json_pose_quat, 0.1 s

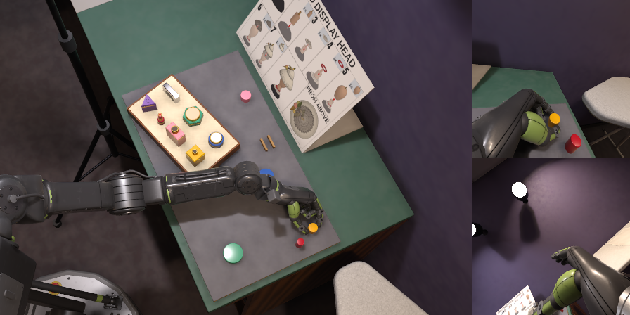R 403 -118 411, 19 98 -3, 95 -18 28, 96, tips 15 -12 123, 21 106 124, 4 106 125, -13 107 122, -28 104 102. L 704 342 27, 44 -62 -64, -82 -58 0, 10, tips 15 -30 125, 15 -67 125, 6 -44 74, -10 -40 66, -21 -39 60. Base. Camera 511 -65 1486, -1 36 -93, 99 12 3
{"right": {"position": [0.403, -0.118, 0.411], "rotation": [0.363, -0.486, -0.530, -0.593], "gripper": 0.096, "thumb": [0.015, -0.012, 0.123], "index": [0.021, 0.106, 0.124], "middle": [0.004, 0.106, 0.125], "ring": [-0.013, 0.107, 0.122], "little": [-0.028, 0.104, 0.102]}, "left": {"position": [0.704, 0.342, 0.027], "rotation": [0.193, 0.805, -0.418, 0.375], "gripper": 0.010, "thumb": [0.015, -0.030, 0.125], "index": [0.015, -0.067, 0.125], "middle": [0.006, -0.044, 0.074], "ring": [-0.010, -0.040, 0.066], "little": [-0.021, -0.039, 0.060]}, "base": [0.000, 0.000, 0.000]}

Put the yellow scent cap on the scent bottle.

{"right": {"rotation": [0.363, -0.485, -0.530, -0.593]}, "left": {"position": [0.704, 0.342, 0.029], "gripper": 0.000, "thumb": [0.016, -0.039, 0.122], "index": [0.016, -0.059, 0.123], "middle": [0.006, -0.044, 0.072], "ring": [-0.010, -0.040, 0.064], "little": [-0.021, -0.039, 0.058]}}
